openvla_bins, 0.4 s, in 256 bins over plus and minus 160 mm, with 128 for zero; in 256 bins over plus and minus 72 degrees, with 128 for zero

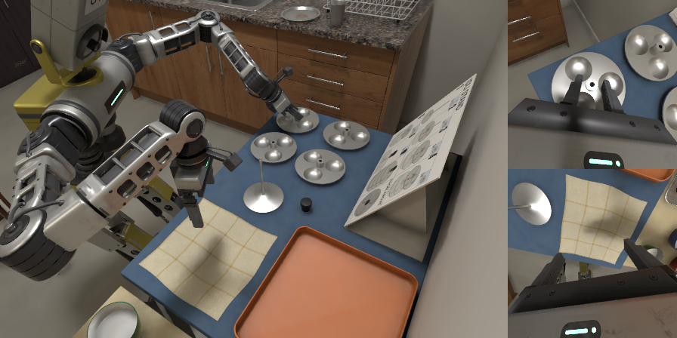R -107 66 720, 7 71 70, -10 70 -70, 110. L 149 -196 1165, 68 36 64, 29 66 -69, 36. Base. Camera 1569, -7 -71 -70

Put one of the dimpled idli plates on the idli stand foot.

128 128 128 128 128 128 255 130 132 133 128 128 128 83 128 128 128
